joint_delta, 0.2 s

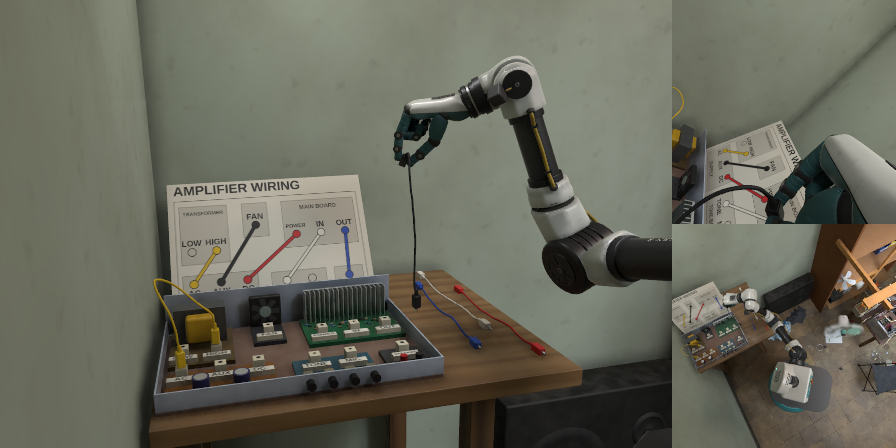R joints 72 42 105 54 -97 0, 595 -382 332, 46 3 -89, 85 28 45, 2, tips 15 34 124, 17 57 125, 7 45 63, -10 43 56, -22 42 51. Torso joints 188. Base. Camera 212 558 440, 48 -85 -22, -87 -49 -2

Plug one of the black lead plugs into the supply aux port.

R522398480368496510498t503516495i502484494r500500500l501500501 B500500500
